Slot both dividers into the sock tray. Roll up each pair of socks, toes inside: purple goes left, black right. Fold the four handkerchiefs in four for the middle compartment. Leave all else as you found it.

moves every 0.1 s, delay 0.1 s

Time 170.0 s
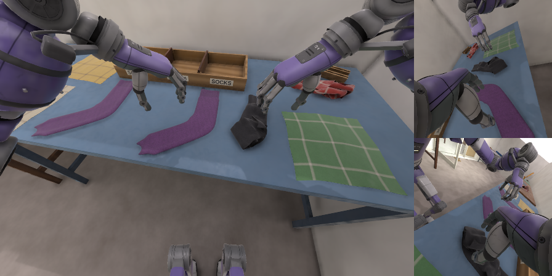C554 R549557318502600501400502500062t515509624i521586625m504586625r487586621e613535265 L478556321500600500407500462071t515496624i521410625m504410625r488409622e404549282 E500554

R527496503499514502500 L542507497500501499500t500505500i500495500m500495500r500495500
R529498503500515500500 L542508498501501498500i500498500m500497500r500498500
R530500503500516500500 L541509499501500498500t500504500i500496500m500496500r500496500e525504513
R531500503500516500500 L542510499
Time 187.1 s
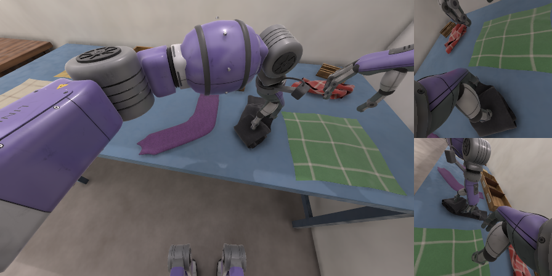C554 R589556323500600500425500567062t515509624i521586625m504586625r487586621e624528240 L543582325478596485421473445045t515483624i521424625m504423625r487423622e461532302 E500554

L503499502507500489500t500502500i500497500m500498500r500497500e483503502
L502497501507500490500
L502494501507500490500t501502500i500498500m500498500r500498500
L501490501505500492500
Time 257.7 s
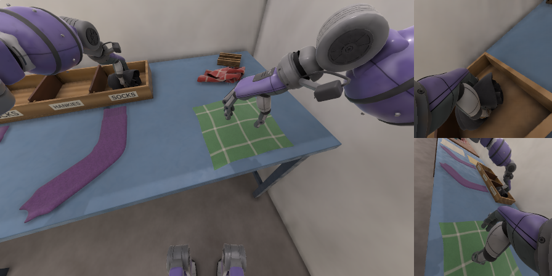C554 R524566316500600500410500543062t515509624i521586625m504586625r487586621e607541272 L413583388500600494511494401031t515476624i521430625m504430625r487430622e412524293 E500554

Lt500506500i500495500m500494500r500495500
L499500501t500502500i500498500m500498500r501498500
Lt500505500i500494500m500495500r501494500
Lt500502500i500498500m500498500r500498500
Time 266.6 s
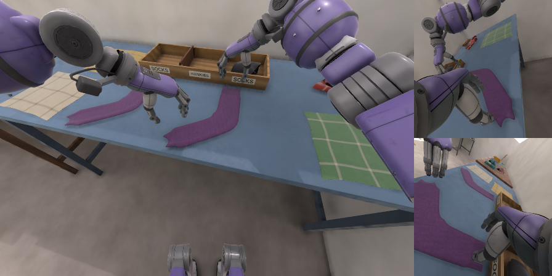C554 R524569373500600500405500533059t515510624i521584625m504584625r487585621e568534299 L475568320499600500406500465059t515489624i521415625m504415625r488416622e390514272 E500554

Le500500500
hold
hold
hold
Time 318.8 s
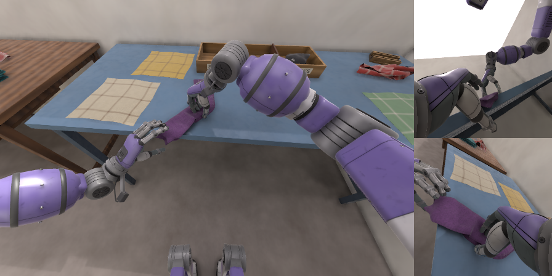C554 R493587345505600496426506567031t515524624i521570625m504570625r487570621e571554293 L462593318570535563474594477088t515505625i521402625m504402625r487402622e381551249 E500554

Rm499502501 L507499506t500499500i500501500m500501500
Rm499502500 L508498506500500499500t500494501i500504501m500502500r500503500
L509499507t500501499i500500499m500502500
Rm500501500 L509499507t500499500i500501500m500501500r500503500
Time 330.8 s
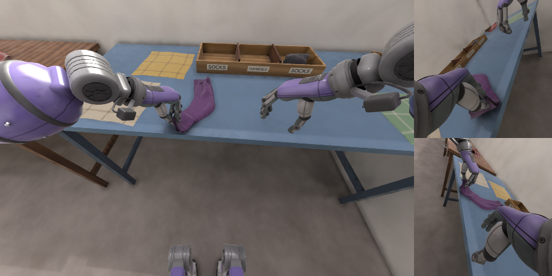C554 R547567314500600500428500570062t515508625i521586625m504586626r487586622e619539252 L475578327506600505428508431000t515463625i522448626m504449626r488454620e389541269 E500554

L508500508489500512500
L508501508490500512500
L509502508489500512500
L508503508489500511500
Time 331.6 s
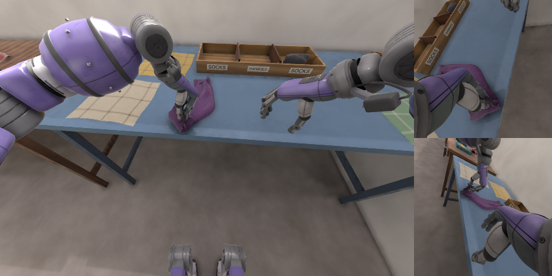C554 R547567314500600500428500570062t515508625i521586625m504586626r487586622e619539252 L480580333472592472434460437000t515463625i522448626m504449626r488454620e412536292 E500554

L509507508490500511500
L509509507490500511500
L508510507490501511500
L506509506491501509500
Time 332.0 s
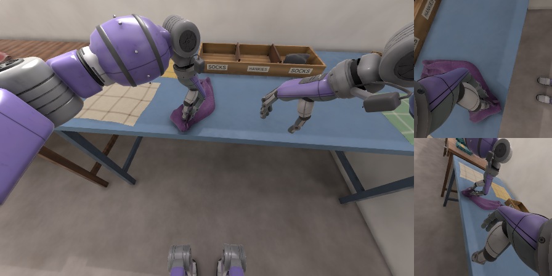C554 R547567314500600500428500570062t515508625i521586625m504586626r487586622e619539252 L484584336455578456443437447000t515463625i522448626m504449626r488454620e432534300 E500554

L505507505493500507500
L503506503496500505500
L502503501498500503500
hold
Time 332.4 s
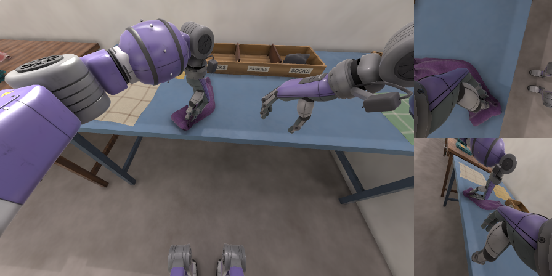C554 R547567314500600500428500570062t515508625i521586625m504586626r487586622e619539252 L485586337449570450449429452000t515463625i522448626m504449626r488454620e441534302 E500554

L500500500
hold
hold
L503499504501500500500
L506498507502500500500
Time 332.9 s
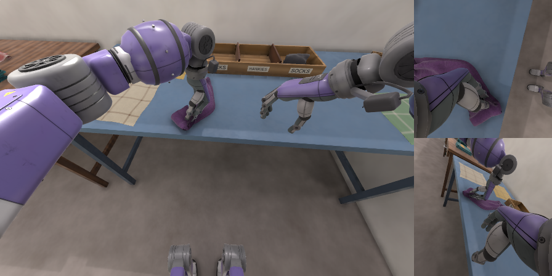C554 R547567314500600500428500570062t515508625i521586625m504586626r487586622e619539252 L485586338449571451449429451000t515463625i522448626m504449626r488454620e442534302 E500554

L505498506502500499500t502484494i499509496m500503497r500497501
L503499504t501491497i499504498m500500498r500495501
L502499502501500499500t500502499i499491501m500492500r500492500
L502498502502500498500t500499499i499498499m500497500r500494500
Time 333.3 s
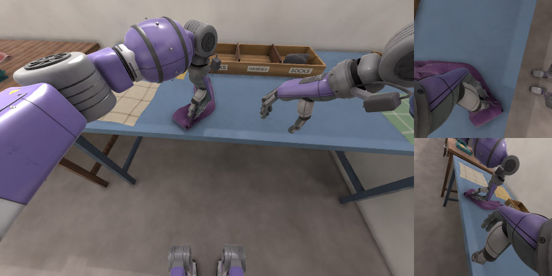C554 R547567314500600500428500570062t515508625i521586625m504586626r487586622e619539252 L487585340450572452448431450001t514462625i521445626m504446625r488449621e444534302 E500554

L502498502t501505500i499493499m501492500r500490500
L503497503501500498500t501502500i500498499m500498500r500495501
L507492506502500498500t500507500i500493500m500493500r500492501
L510487509504500497500t500503500i500498500m500498500r500497500
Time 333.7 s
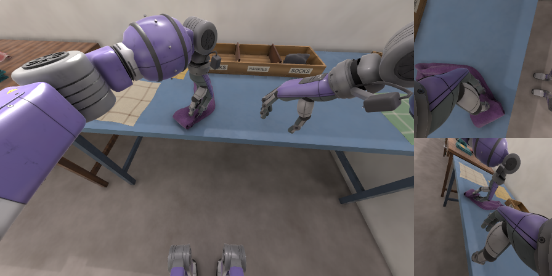C554 R547567314500600500428500570062t515508625i521586625m504586626r487586622e619539252 L489583341452575454446434448011t515466624i521440625m504440625r488440622e444533302 E500554

L510482510506500495500t500507500i500494500m500493500r500493500
L507480508507500493500t500502500i500498500m500498500r500498500
L503480504508500491500t500507500i500493500m500493500r500493500
L499482501509500490500t500502500i500498500m500498500r500498500e472495496
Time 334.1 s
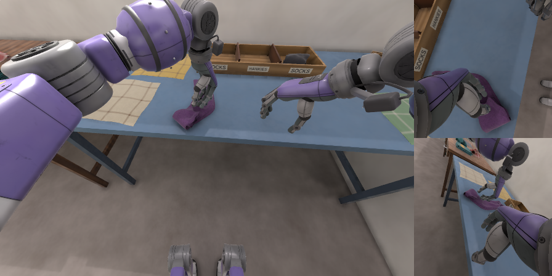C554 R547567314500600500428500570062t515508625i521586625m504586626r487586622e619539252 L493575345460584462440445442022t515471624i521435625m504434625r488434622e441530302 E500554

L496483499510500489500t500507500i500493500m500493500r500493500e467496494
L495484497510500489500t500502500i500498500m500498500r500498500
L494486496510500489500t500507500i500493500m500494500r500493500
L493490494510500489500t500502500i500498500m500499500r500498500
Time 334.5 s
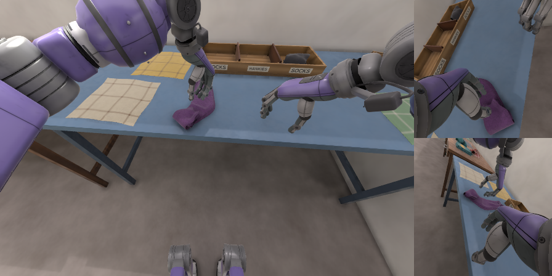C554 R547566314500600500428500570062t515508625i521586625m504586626r487586622e619539252 L491568345475594477432466435033t515477624i521429625m504429625r488428622e427529299 E500554

L491493493510500489500t500507500i500494500m500494500r500494500
L489496492510500489500t500502500i500499500m500498500r500499500
L488499491510500490500t500505500i500496500m500495500r500496500
L488500490510500489500t500502500i500498500m500498500r500498500
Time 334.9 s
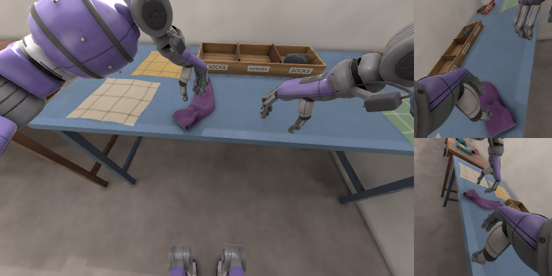C554 R547566314500600500428500570062t515508625i521586625m504586626r487586622e619539252 L488566342489599490428485432041t515481624i521425625m504425625r488424622e416532294 E500554

L488501491510500489500t500504500i500496500m500496500r500496500
L488501491510500489500t500502500i500498500m500499500r500498500
L489503491509500490500t500503500i500497500m500497500r500497500
L489505491510500490500
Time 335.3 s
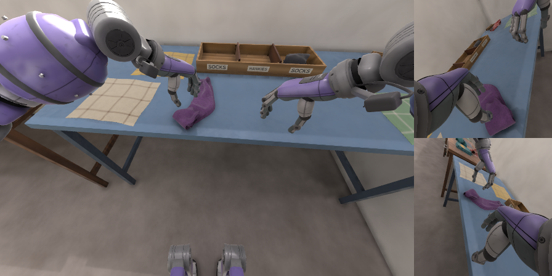C554 R547566314500600500428500570062t515508625i521586625m504586626r487586622e619539252 L483567338507599508428510431049t514485624i521421625m504421625r488420622e399539281 E500554

L489508492510500489500
L490509492510500489500
L491510493509500490500
L492510493509500490500
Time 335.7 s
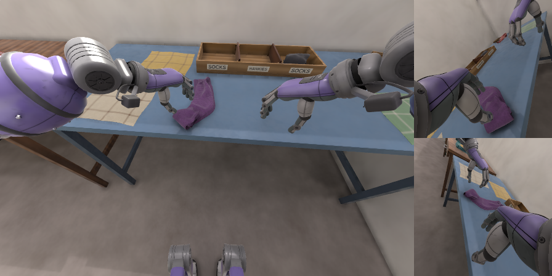C554 R547566314500600500428500570062t515508625i521586625m504586626r487586622e619539252 L479570335523595523432532434052t514486624i521420625m504419625r488419622e389544269 E500554

L494508495507500492500
L496506496504500495500
L498503499502500498500
hold
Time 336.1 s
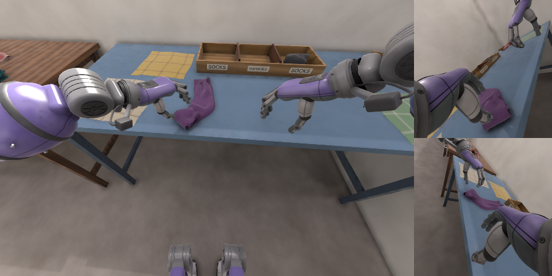C554 R547566314500600500428500570062t515508625i521586625m504586626r487586622e619539252 L477573334531590529435543437052t514486624i521420625m504419625r488419622e386546262 E500554

L500500500
hold
L500501500
R500501500e500496499 Le500496500
Re500494498
R500501500e500492497 Le501493498
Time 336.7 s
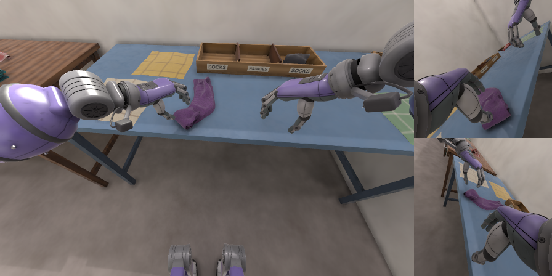C554 R547567314500600500428500570062t515508625i521586625m504586626r487586622e619539251 L477574334531590530435543437052t514486624i521420625m504419625r488419622e386546262 E500554

Re500491497 L500502500e501492498
Re500489496 Le502491497
Re500487495 Le502490497
Re499486496 Le503489497
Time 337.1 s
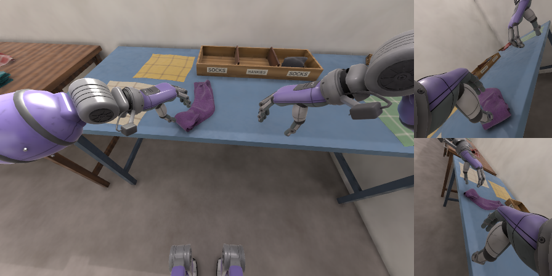C554 R547573316500600500428500570062t515508625i521586625m504586626r487586622e619540251 L477579336531590530435543437052t514486624i521420625m504419625r488419622e386547262 E500554

Re499487496 Le503489497
Re499487496 Le503489497
Re499488497 L500500500e503490497
R500500500e499490498 Le502491498
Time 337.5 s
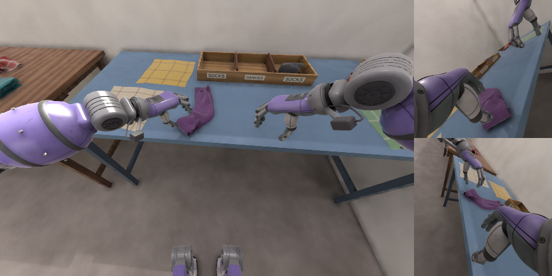C554 R547582317500600500428500570062t515508625i521586625m504586626r487586622e619542251 L477588337531591530435543437052t514486624i521420625m504419625r488419622e388551263 E500554

R500499500e499492498 Le502492498
Re499494499 L500499500
hold
hold
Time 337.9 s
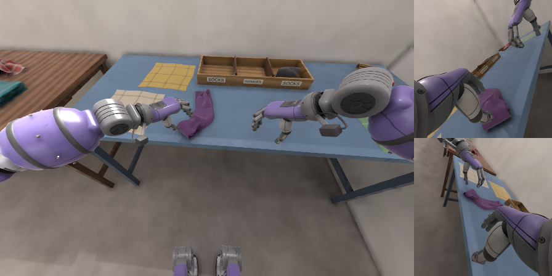C554 R547586318500600500428501570062t515508625i521586625m504586626r487586622e619544251 L478592338531590530435543437052t514486624i521420625m504419625r488419622e388553263 E500554

hold
hold
hold
L499500499
L498500498 B502500499
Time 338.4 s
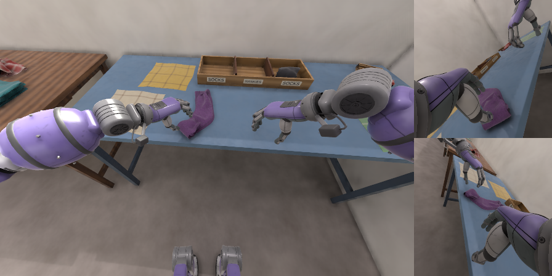C554 R547586318500600500428500570062t515508625i521586625m504586626r487586622e619544251 L477592338531591529435542437052t514486624i521420625m504419625r488419622e388553263 E500554

L497500496 B503499497
L495500495500499500500 B505498496
L493499492 B507498494
L491499490500499500500 B509498492
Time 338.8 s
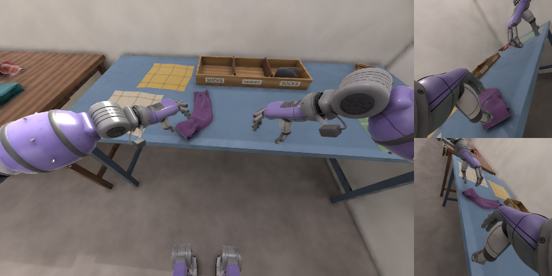C554 R547586319500600500428500570062t515508625i521586625m504586626r487586622e619544251 L475592336530590530435543437052t514486624i521420625m504419625r488419622e386552261 E500554

L488501488500498500500 B510498491
L488501486500498500500 B512497490
L487500485500498500500 B513496488
L486500484500497500500 B514496487
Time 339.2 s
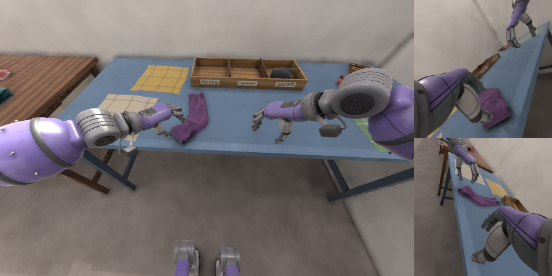C554 R547586319500600500428500570062t515508625i521586625m504586626r487586622e618544251 L471592331530590531437543435052t514486624i521420625m504419625r488419622e383551254 E500554

L486500483500497500500 B515496487
L485500482500497500500 B515496487
L485500482500497500500 B515496486
L486500481500498500500 B515496486
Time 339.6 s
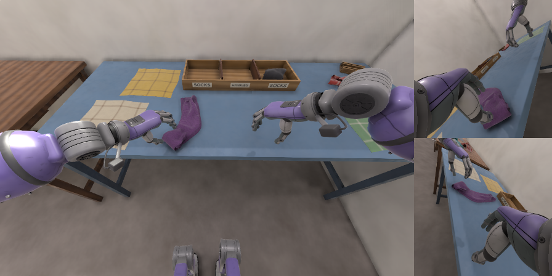C554 R547586318500600500428500570062t515508625i521586625m504586626r487586622e619544251 L463592322528590533440543432052t514486624i521420625m504419625r488419622e378546244 E500554

L486500481500498500500 B515496487
L487500483499498500500 B514496488
L487500483499497500500 B513497488
L489500484 B512497489
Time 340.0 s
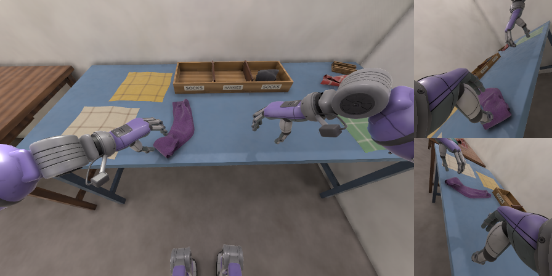C554 R547586318500600500428500570062t515508625i521586625m504586626r487586622e619544251 L457592314527591533443542430052t514486624i521420625m504419625r488419622e374538236 E500554

L490500486500498500500 B511497490
L491500488 B510497491
L494500490500499500500 B508498493
L495500492500499500500 B506499495
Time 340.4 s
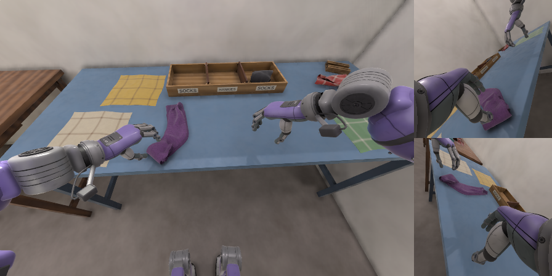C554 R547586318500600500428500570062t515508625i521586625m504586626r487586622e619544251 L453592309526591534445543428052t514486624i521420625m504419625r488419622e373531232 E500554

L496500495500499500500 B504499497
B502499498
L500500499
hold
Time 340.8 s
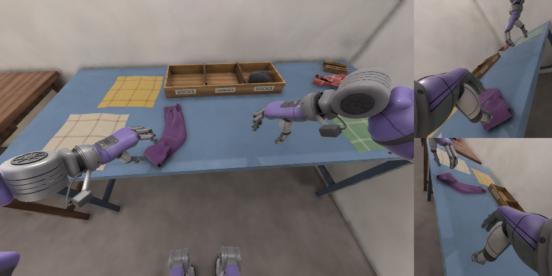C554 R547586318500600500428500570062t515508625i521586625m504586626r487586622e619544251 L452592308526591534445543428052t514486624i521420625m504419625r488419622e373529232 E500554

hold
hold
hold
L501504501
L501509501
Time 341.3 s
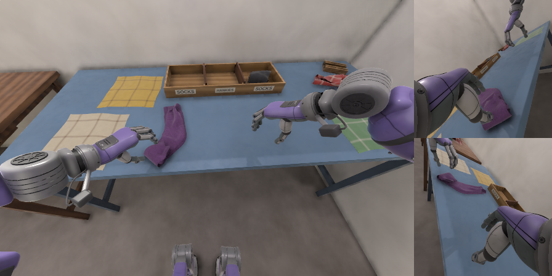C554 R547586318500600500428500570062t515508625i521586625m504586626r487586622e619544251 L452592308526591534445543428052t514486624i521420625m504419625r488419622e373529232 E500554

L501514501
L501517502
L501519503
L501518502
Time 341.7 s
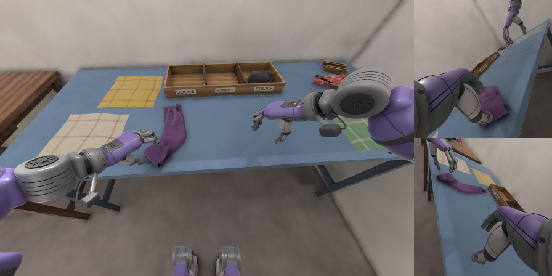C554 R547586318500600500428500570062t515508625i521586625m504586626r487586622e619544251 L453599309526591534445543428052t514486624i521420625m504419625r488419622e374536233 E500554

L501514501
L501509501
hold
hold
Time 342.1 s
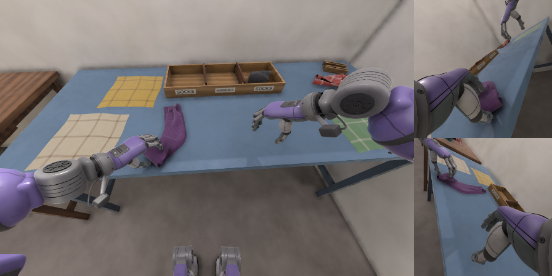C554 R547586318500600500428500570062t515508625i521586625m504586626r487586622e619544251 L453604309526590534445543428052t514486624i521420625m504419625r488419622e374540233 E500554

hold
L500501501499500500500t501497500i500501500m500501500r500503500
Lt501493500i500504500m500502500r500505500
L500501501499500501500t500496500i500505500m500505500
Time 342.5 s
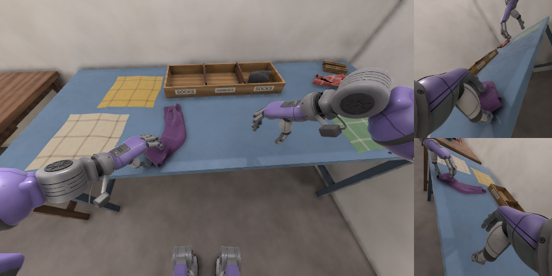C554 R547586318500600500428500570062t515508625i521586625m504586626r487586622e619544251 L453604309526591533445542428048t515484624i521421625m504420625r488422622e374540234 E500554

Lt500496500i500502500m500502500r500505500
L501500501t500491498i500505499m500504499r500505500
L501501501499500500500t501484497i500508499m500505499
L501501501499500501500t501486497i500509499m500505499r500503500
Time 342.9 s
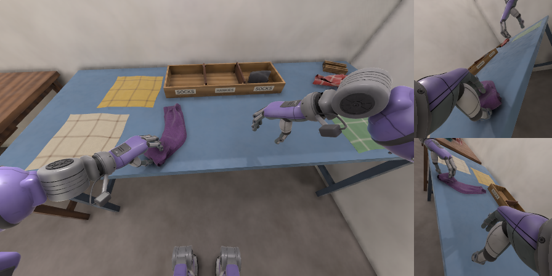C554 R547586318500600500428500570062t515508625i521586625m504586626r487586622e619544251 L454605310525591532445541427032t515473623i521428625m504425625r488428622e375541234 E500554

L500500501499500501500t501490498i500507499m500505499r500503500
Lt500493499i500506499m500505500r500505500
L500500501499500501500m500504500
L501501501t500496500i500504500m500504500r500504500
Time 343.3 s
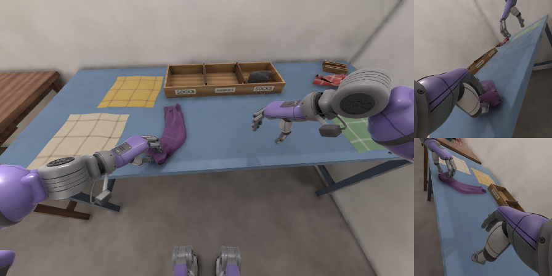C554 R547586318500600500428500570062t515508625i521586625m504586626r487586622e619544251 L454605310523592531444539427014t516462621i521436624m504431624r488433622e375541235 E500554

Lt500496500i500504500m500504500r500504500
L501501500499500500500t500496499i500504499m500504499r500504500
L501501501t500495499i500505499m500504500r500504500
L500501501499500501500m500504499r500503500
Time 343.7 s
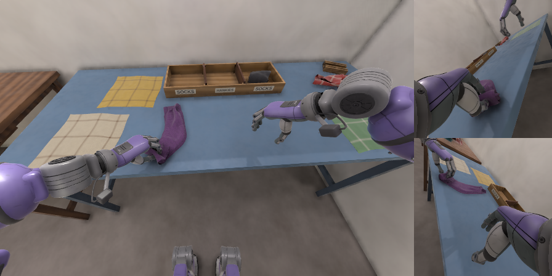C554 R547586318500600500428500570062t515508625i521586625m504586626r487586622e619544251 L454605310523593530444538426007t516460621i521439624m504436624r488437622e375541236 E500554

L500500501m500503500
L501500501t500495498i500505499m500503499r500503500
L501501501499500500500
L500501501499500501500t500494498m500503500
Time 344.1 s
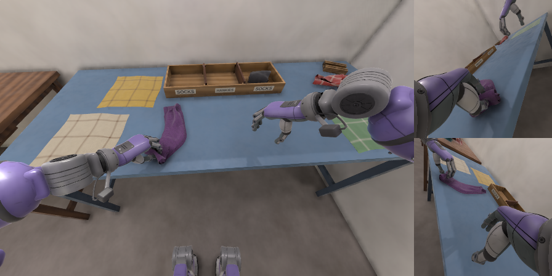C554 R547586318500600500428500570062t515508625i521586625m504586626r487586622e619544251 L454605311522593529444537426005t516459621i521440624m504438624r488440622e375541236 E500554

Li499505499
L501500500
Li500506498m501503499r500501500
Lt500493498r500502500
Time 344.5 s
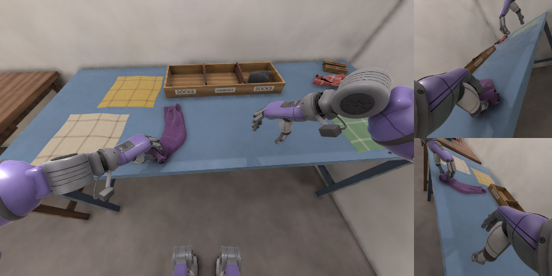C554 R547586318500600500428500570062t515508625i521586625m504586626r487586622e619544251 L454605311522593528443536426005t516459622i521440624m504439625r488441622e375542237 E500554

Li500506498
hold
Lm500503499
L500500501499500500500i500507498
L501496503497499502500
L502492504495498504500t500492497
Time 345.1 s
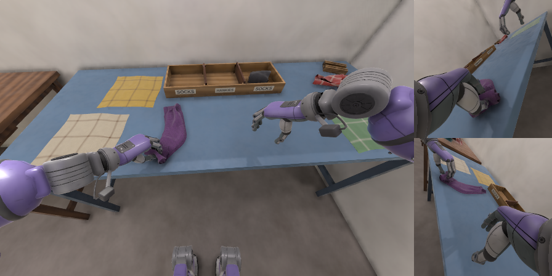C554 R547586318500600500428500570062t515508625i521586625m504586626r487586622e619544251 L454605311521594527443535425004t516459622i521440624m504440624r488443622e375542238 E500554

L504488506491497506500
L506486507488497508500r500501500
L507486507488497508500
L507489507488496508500
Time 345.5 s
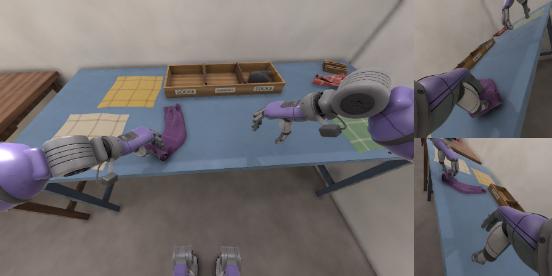C554 R547586318500600500428500570062t515508625i521586625m504586626r487586622e619544251 L456600313511598514444518419004t516459622i521441624m504440624r488443622e377543245 E500554

L507491508488495507500
L506493509488494507500
L506494509488494507500
L507495510488494507500
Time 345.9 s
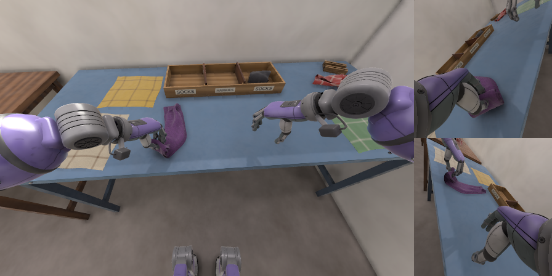C554 R547586318500600500428500570062t515508625i521586625m504586626r487586622e619544251 L458597316499600497450497414004t516459622i521441624m504440624r488443622e383548258 E500554

L507496510488494507500m500503499e520504533
L506497510488494507500e520501531
L506498511487494507500
L506499511487494506500
